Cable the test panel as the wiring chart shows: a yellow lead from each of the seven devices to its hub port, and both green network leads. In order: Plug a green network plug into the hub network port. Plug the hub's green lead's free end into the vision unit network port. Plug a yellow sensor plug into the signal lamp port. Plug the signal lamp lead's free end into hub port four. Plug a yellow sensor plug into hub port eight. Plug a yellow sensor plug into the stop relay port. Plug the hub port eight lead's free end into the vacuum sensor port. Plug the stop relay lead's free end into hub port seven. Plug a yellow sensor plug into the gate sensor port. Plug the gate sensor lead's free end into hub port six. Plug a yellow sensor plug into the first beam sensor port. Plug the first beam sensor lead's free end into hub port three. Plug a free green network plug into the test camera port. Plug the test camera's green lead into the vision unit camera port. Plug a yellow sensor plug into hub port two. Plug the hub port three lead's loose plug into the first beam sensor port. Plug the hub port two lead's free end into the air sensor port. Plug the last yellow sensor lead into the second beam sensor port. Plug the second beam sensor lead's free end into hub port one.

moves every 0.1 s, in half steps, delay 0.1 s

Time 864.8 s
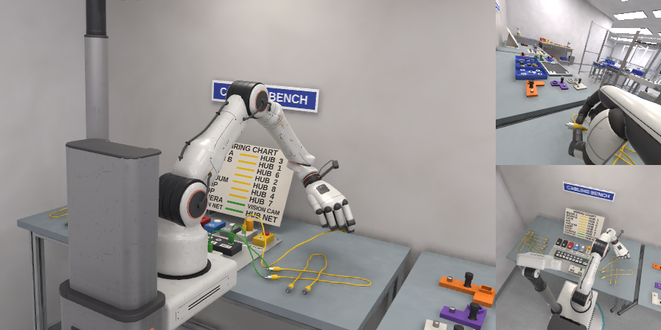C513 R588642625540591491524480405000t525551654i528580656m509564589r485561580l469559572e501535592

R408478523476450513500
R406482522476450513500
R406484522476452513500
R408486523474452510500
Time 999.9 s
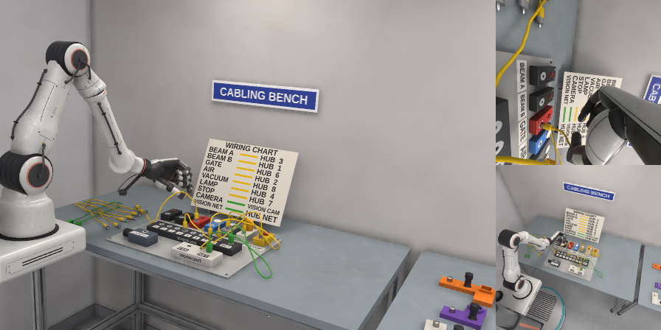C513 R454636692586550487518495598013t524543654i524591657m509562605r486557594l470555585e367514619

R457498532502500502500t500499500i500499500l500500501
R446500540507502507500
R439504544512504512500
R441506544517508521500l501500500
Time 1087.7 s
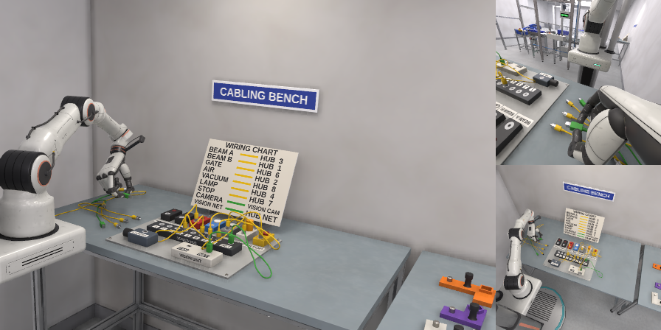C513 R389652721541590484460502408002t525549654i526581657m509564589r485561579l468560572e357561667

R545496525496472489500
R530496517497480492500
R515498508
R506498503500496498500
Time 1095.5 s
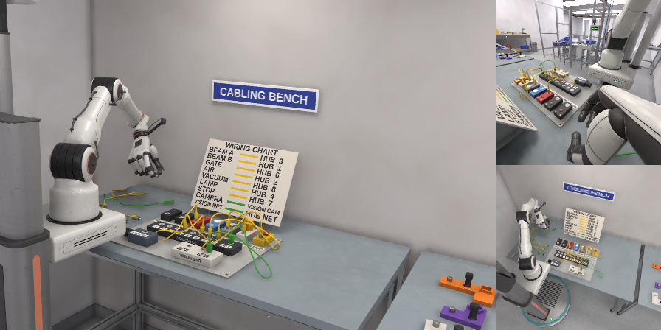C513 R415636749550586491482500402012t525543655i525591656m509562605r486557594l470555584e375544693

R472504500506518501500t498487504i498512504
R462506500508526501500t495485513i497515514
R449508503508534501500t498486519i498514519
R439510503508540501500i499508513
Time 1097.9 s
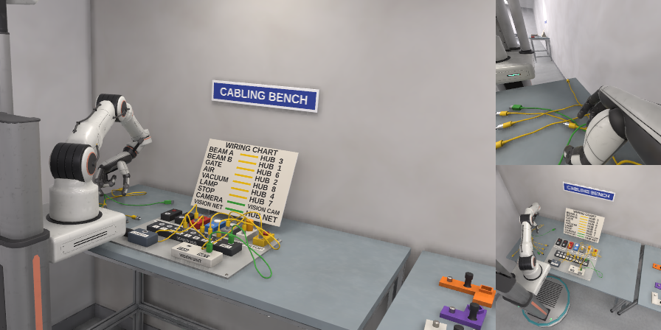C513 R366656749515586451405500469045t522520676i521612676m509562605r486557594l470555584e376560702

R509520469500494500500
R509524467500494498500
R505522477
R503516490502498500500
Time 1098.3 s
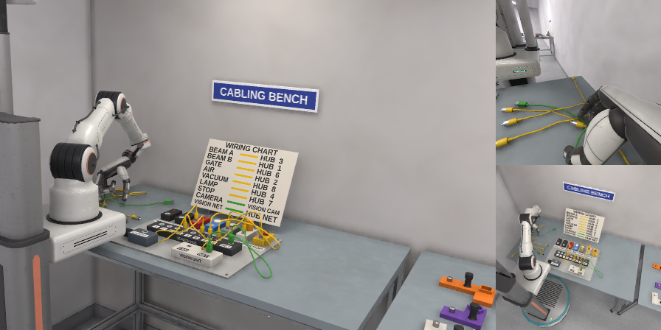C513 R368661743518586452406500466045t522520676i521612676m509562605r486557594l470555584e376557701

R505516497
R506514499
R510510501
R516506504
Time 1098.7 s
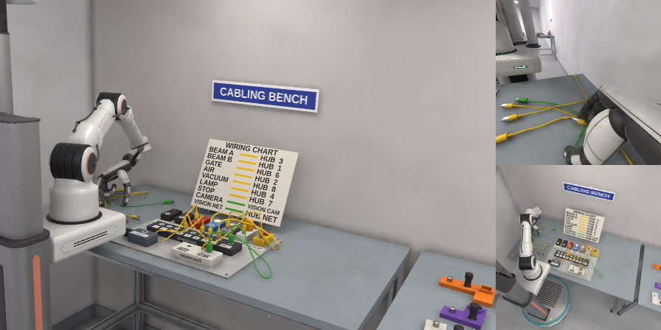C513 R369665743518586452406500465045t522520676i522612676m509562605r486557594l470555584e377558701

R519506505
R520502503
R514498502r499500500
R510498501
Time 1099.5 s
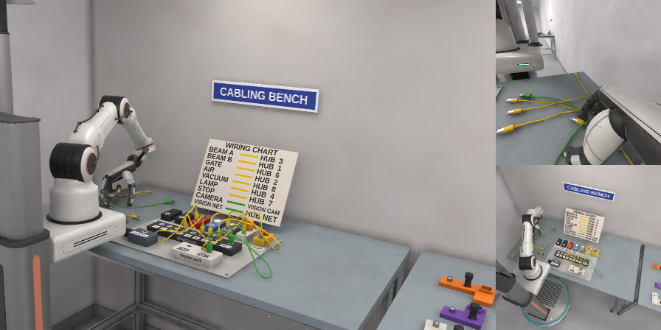C513 R373666745518586452406500465045t521520676i521612676m509562605r485557594l469555584e379561702

Rr500501501
Rt500501498i500497495r500501500
R501492496t501505493i501491485
R499486496t501510484i502489481
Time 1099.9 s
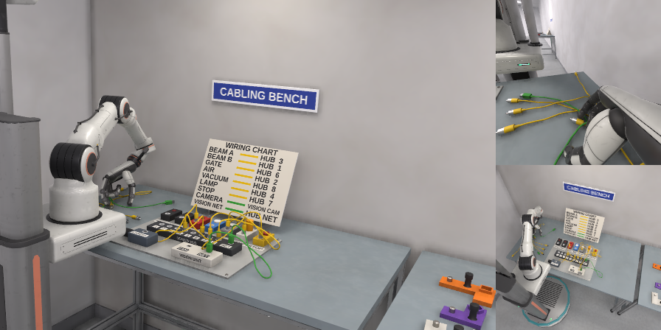C513 R373666745518586452406500465043t522521674i522609673m509562605r486557594l469555584e379561702

R494480497t501509482i502490487
R492480497500502500500t500503490i502490495
R490486499t501505494i501494499
R490494499t501510498i500495500
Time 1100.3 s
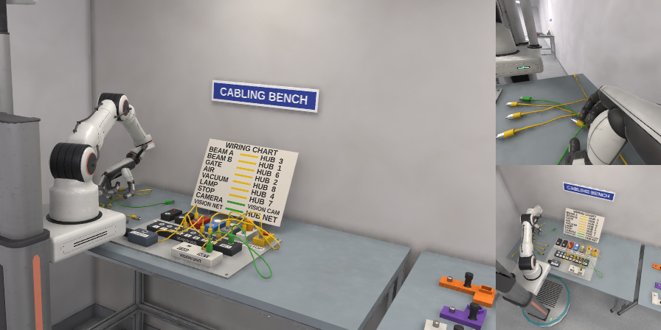C513 R372662744518586452406501466026t523531657i524595657m509562605r486558594l469555584e378558701

R490500499500502500500i500497500
R490502499500504500500t501507499
R490502499500504502500t500496499i501496499r500500499
R490502499500504502500t500498498i501495498m500500497r500500497l501500498
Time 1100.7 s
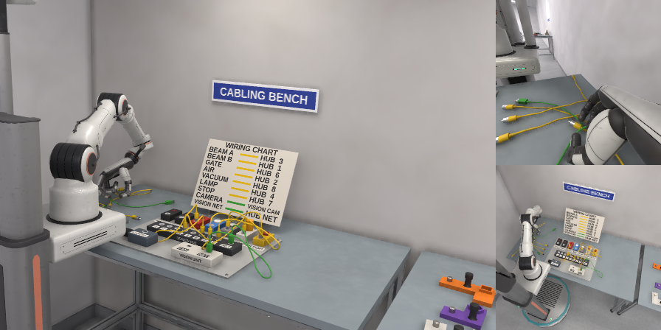C513 R369662745517586452405500468014t524542655i525592657m509562605r486558594l469555584e378558701

R490504501t500501500i500499500m500500501r500499500l501500500
R488504500500502500500t501503500i500499500m500500501r500500501
R488502498500504500500t501505500i500498500m500500499r500500499l500500499
R490500499t500502500i499501500m500501500r500500501l500500501
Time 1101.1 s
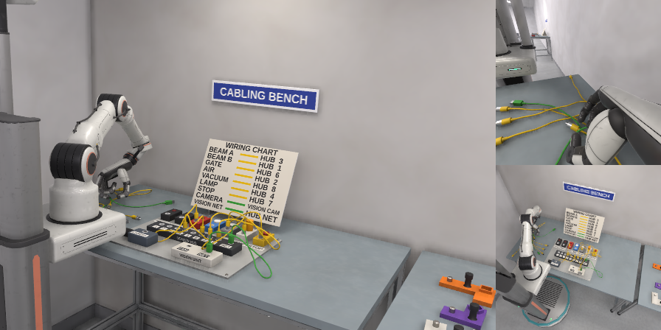C513 R367663745516586451405500470013t524541654i525589656m509561605r486557593l470555584e377559702

R494500499
R496500499500502500500t500500501r500500501
Ri500501500m500500501
hold
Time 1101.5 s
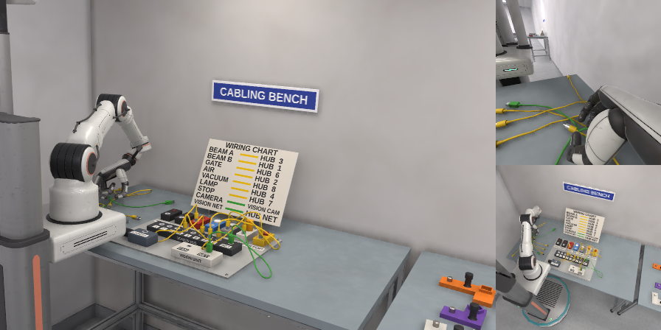C513 R365664746515586451404500471012t524543655i525590656m509562605r486557594l469555585e377559702

hold
R504502484500506500500
R508508473500512500500
R514512462502516500500
R514512460502518500500
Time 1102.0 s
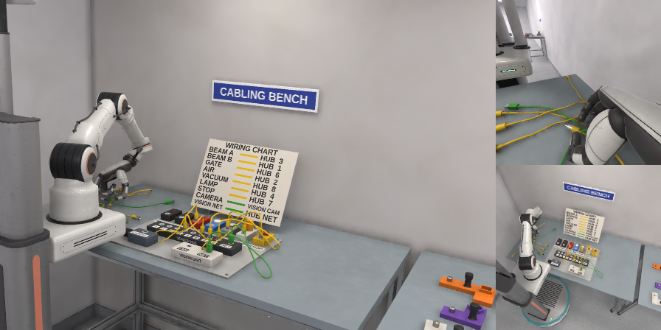C513 R366665743513586450403500476012t525543655i525591656m509562605r486557594l469555585e378557701

R511512469502514500500
R507514483500508500500
R501516492
R499516496
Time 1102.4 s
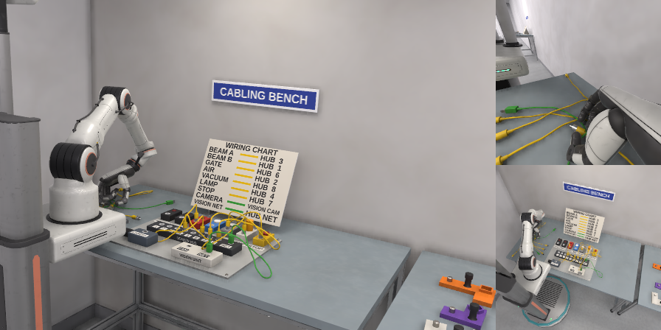C513 R368668737508586449401500486012t525543655i525591656m509562605r486557594l470555585e381552698

R498514498
R496512499
R492508503
R487508506t499500500
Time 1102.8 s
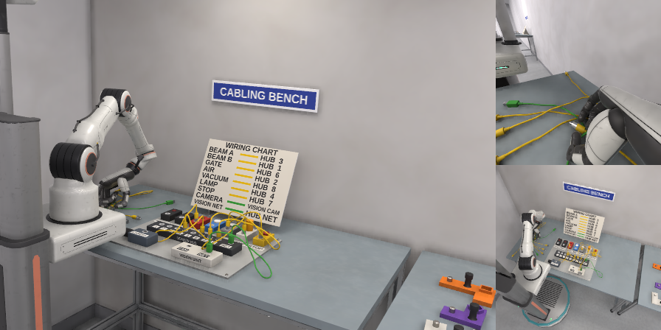C513 R367671737507586449401500485012t525543655i525590655m509562605r486557594l470555585e381554699

R486506512i499501502
R490506515
R494506515i498503503
R494506511i498504503
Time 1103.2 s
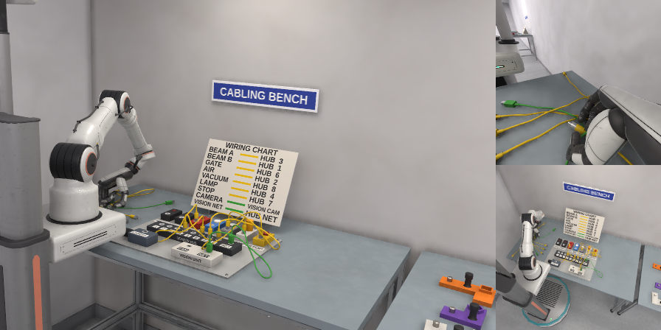C513 R365671739507586449401500485010t525543654i526588655m509562605r486557594l470555585e380556700

R497506506500502500500t498499500
Ri498505503
Ri498506504
Rt498499501
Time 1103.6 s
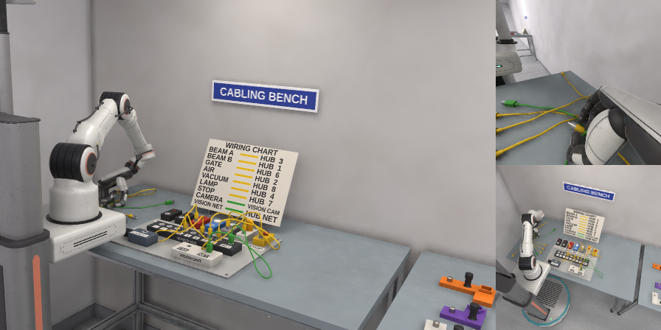C513 R365671741507586449401500486011t525543654i525588655m509562605r486557594l470555585e380557701

hold
R498508500t498499501i498507504r500500501
Ri497507504
hold
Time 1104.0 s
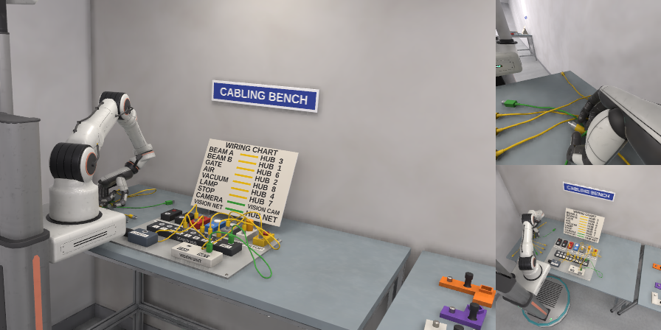C513 R365671741507586450401499486011t525543654i525588656m509562605r486557594l470555585e380557700

Rt498499501i497508505
hold
R498508500i497509505r500501500
hold
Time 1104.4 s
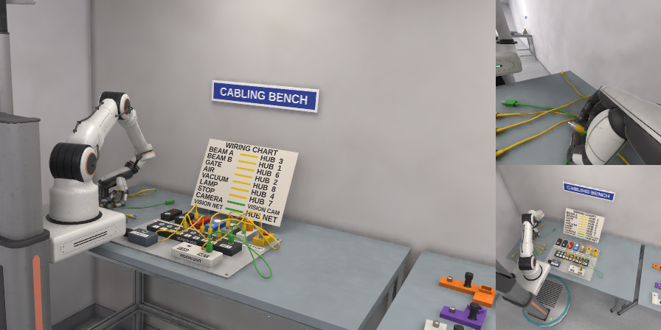C513 R365671741507586450401499486011t524543655i525589656m509562605r486557594l470555585e380557700

Ri497509504
Rr500500499
Ri497510504
hold
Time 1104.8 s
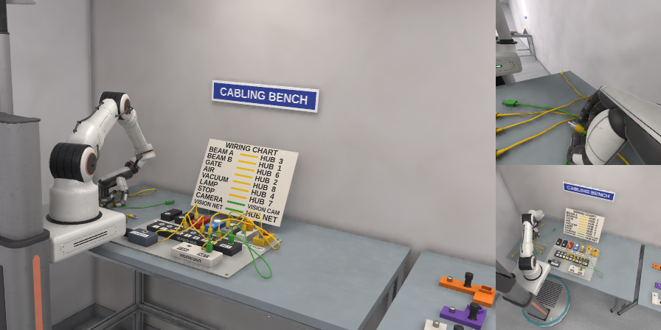C513 R365671741507586450401499486011t524543655i525589656m509562605r486558594l470555585e380557700

hold
hold
hold
Ri497510504
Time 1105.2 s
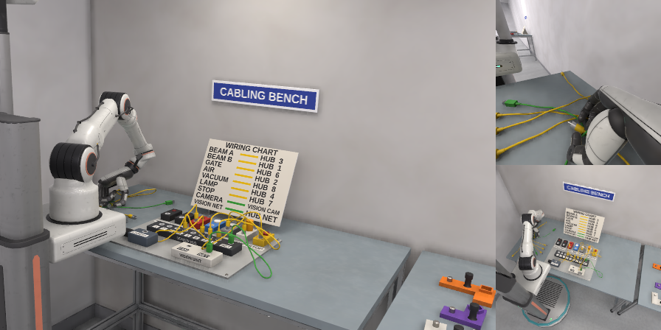C513 R365671741507586450401499486012t524543655i525590656m509562605r486557594l470555585e380557701

hold
hold
Rt499499500
hold
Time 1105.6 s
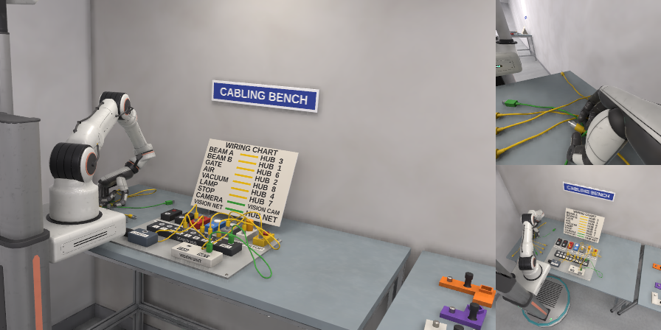C513 R365671741507586450401499486012t524543655i525590656m509562605r486557594l470555585e380557701

hold
Ri497510505
hold
Rr500499501
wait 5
Rr500501499
hold
hold
Rt500499501
hold
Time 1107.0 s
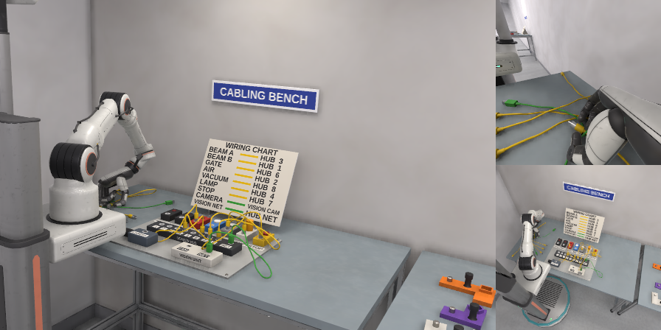C513 R365671741507586450401499486012t524543654i525590656m509562605r486557594l470555585e380557701

hold
Ri497510505
hold
Rt500504500i500498502
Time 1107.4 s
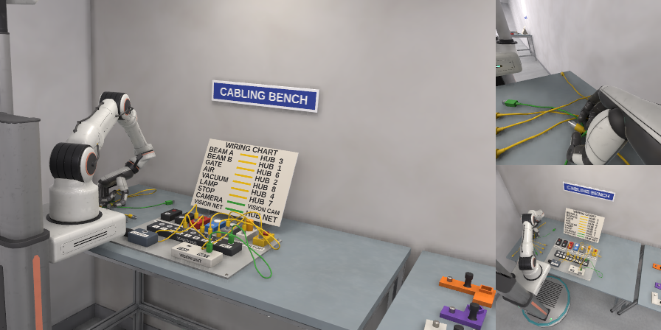C513 R365671741507586450401499486012t524543655i525591656m509562605r486557594l470555585e380557701

Rt500505500i500496501
Ri501495500
Ri499501500
Rt499502500
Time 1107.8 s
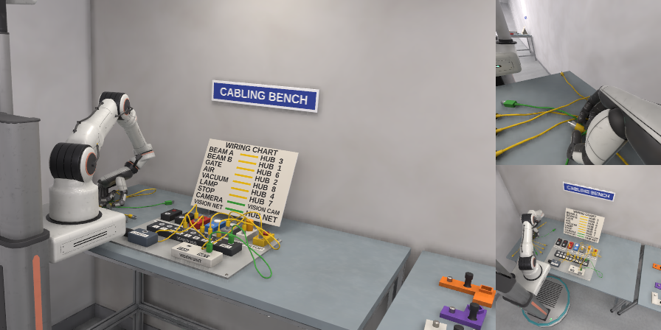C513 R364671741507586450401499486007t525546655i525587656m509562605r486557594l470555585e380557701

Rt499503500i499502501
Rt499503500
Rt499504500i499502501
hold
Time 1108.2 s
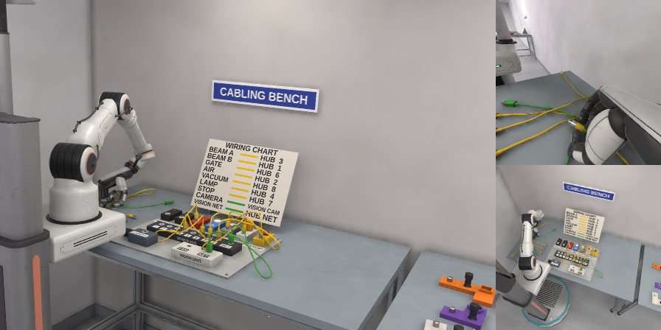C513 R364671741507586450401500486005t525548655i525588655m509562605r486557594l470555585e380557701

Rt499503500
Rt499503500i499502502
hold
Rt499503500
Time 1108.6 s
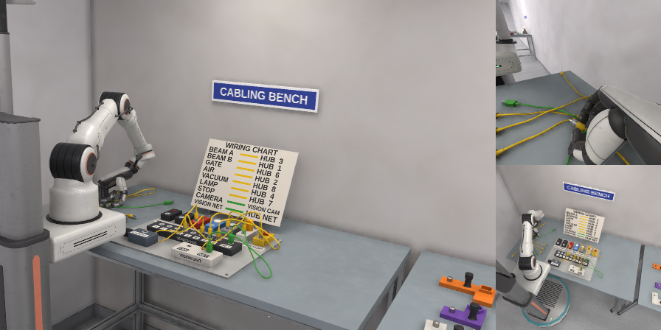C513 R364671741507586450401500486003t525551655i525589655m509562605r486557594l470555585e380557701

hold
hold
Rt499503500
hold
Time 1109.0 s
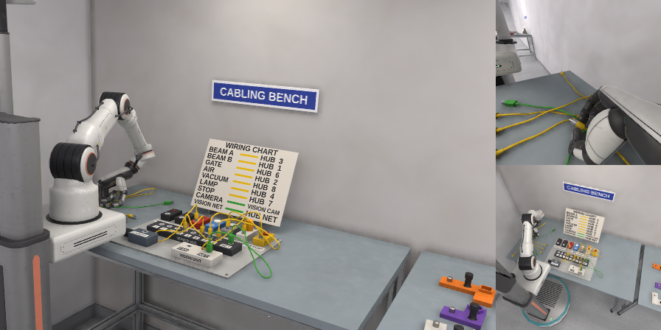C513 R365671741507586450401500486002t526552655i525589655m509562605r486557594l470555585e380557701

Rt499499500
Rt499500499i500500501m500500499l501500499
Rt499502498i500497500m500500496r500500496l501501497
Rt499505497i500496499m500499495l501501496
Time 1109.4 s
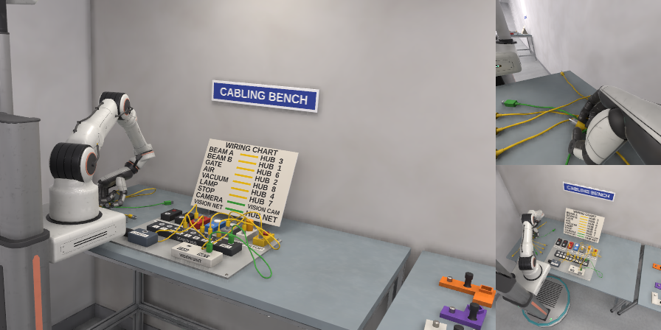C513 R364671741507586450401500486001t526552655i525588655m509562605r486557593l470555585e380557701

Rm500500495r500500496l501501496
Rm500500495r500500496l501501496
Rm500500496r500500496
Rm500500496r500501496l500501497
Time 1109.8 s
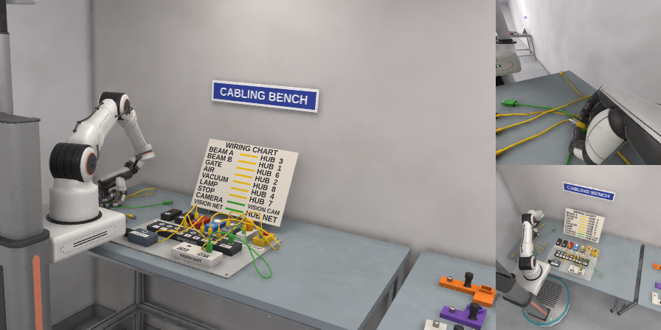C513 R364672741507586450401500486000t525554653i525587654m509562599r486557588l470557580e380557701

Rt500503499m500500496r500501496l500500497
Rm500500496r499501496l500501497
Rm500500496r499501496l500501497
Rm500501497l500501497
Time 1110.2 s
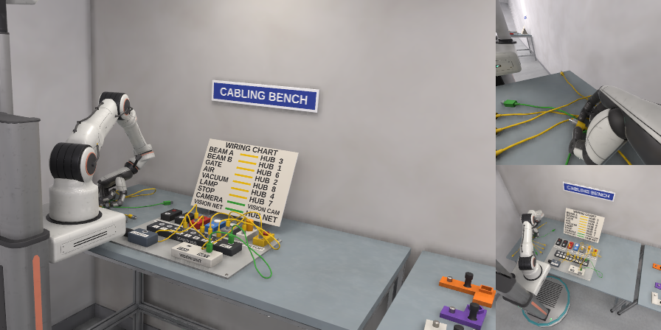C513 R364672741507586450401500486000t525554653i525587654m509562593r486558583l470558576e380557701

Rm500501497r500502498l500501498
hold
Rm500501499r500502498
R503502496
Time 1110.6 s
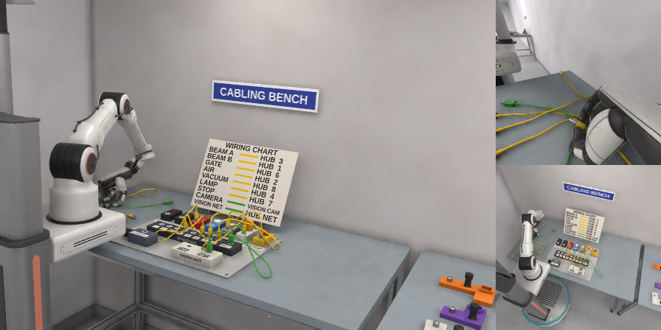C513 R364672741507586450401500486000t525554653i525587654m509563589r486560580l469559573e380558701

R503496496
R503486496
R503472496
R500456498t500504499
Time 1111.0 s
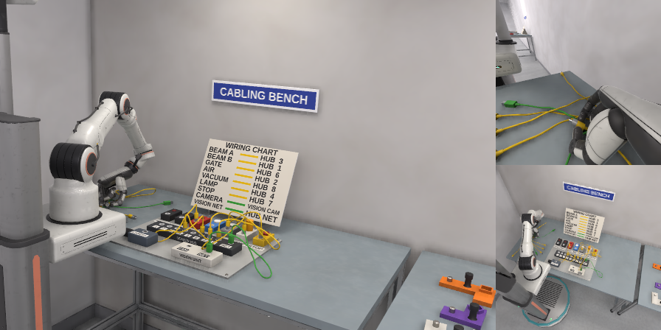C513 R364671741507586449401500486000t525554653i525587655m509564589r486561579l469559572e380557700

R500446498
R500448498
R501460496
R501474496
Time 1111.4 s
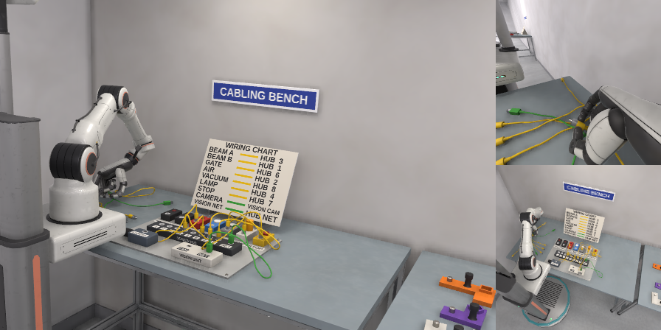C513 R364660741507586450401500486000t525554654i525587655m509564589r486561579l469559572e379550697

hold
R502498498
hold
hold
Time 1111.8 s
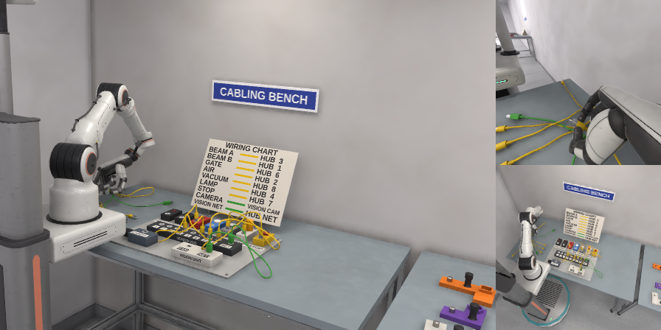C513 R364657741507586449401500486000t525554654i525587655m509564589r486561579l469559572e379549696

hold
hold
R509500495502496500500
R519502493506490503500
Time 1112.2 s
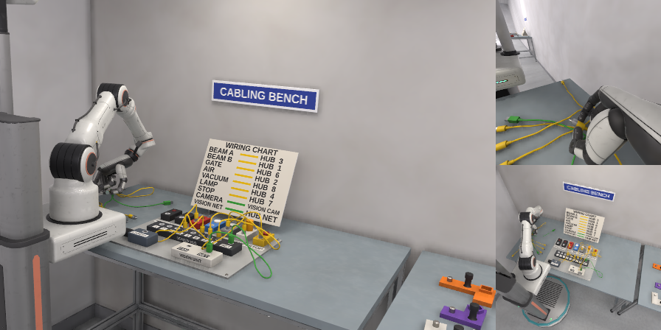C513 R365657741507586449401500486000t525554654i525587655m509564589r486561579l469559572e379549696

R534502489510482503500
R547504485512476504500
R559508480513470506500
R568512480515466506500
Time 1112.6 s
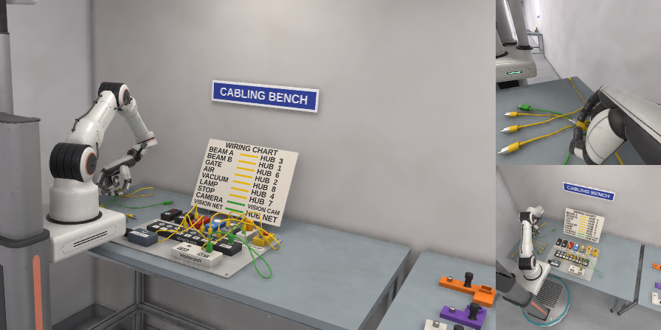C513 R372659740511589456403499474000t525554654i525587655m509564589r486561579l469559572e381548695

R568514480515468506500
R561516481516470504500
R547522485512476504500
R534524489508482501500
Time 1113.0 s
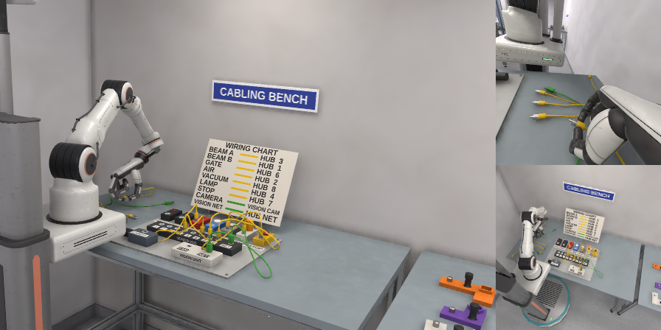C513 R386662736515594469412498452000t525554654i525587655m509564589r486561579l469559572e384545693

R519526493506488501500
R509526495
R505520497
R502514498
